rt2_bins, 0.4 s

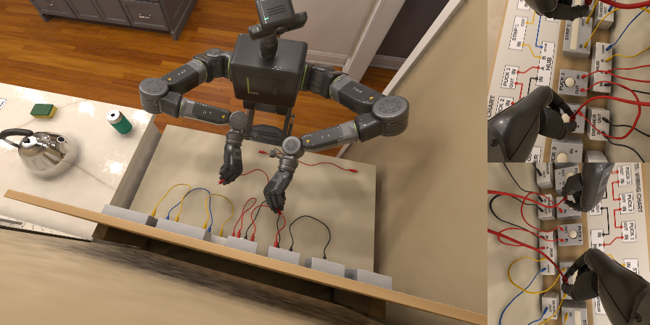R 515 -63 183, 58 -46 -68, 75 63 22, 1, tips 13 35 125, 16 59 126, 6 43 68, -10 41 61, -21 40 55. L 577 154 183, 68 36 -64, -67 67 -33, 2, tips 14 -33 125, 16 -57 126, 6 -44 69, -10 -41 60, -22 -40 55. Base. Camera 783 117 1013, -39 -14 -91, -24 97 -4

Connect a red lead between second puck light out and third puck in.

0 152 197 129 134 120 164 255 128 128 128 128 128 128 128 128 128 128 128 128 128 128 128 139 162 129 128 129 97 255 128 128 128 128 128 128 128 128 128 128 128 128 128 128 128 128 128 128
